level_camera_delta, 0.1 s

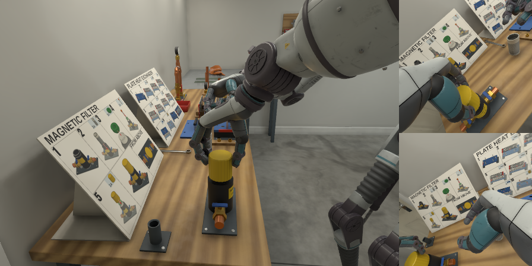R 51 256 809, -24 50 -83, -91 18 38, 20, tips 21 30 153, 23 85 155, 9 54 93. L 45 303 559, 1 100 0, 90 -1 -44, 50, tips 22 -23 153, 30 -92 154, 6 -94 154. Base. Camera 457, -1 39 92, 100 3 0

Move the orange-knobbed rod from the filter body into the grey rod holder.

R500500499t500501500i499500500m499500500 L496501496499464501485t498480496i499512498m500507499 B500500500
